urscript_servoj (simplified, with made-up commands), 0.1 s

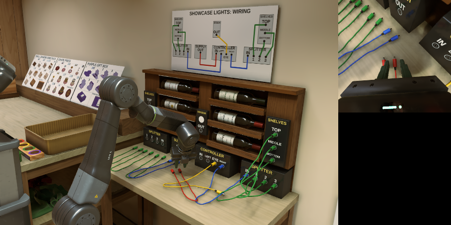R joints 1 32 80 33 54 -72, 614 33 821, 31 43 -85, 81 -58 0, 30. Torso joints 250. Base. Camera -347 -797 1414, 70 66 -26, 69 -72 1
servoj([0.0158, 0.5511, 1.3967, 0.5702, 0.9374, -1.2483])
rq_move(186)
set_torso([0.250])
set_base([0.000, 0.000, 0.0000])

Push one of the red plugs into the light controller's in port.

servoj([0.0184, 0.5754, 1.4133, 0.5885, 0.9079, -1.2819])
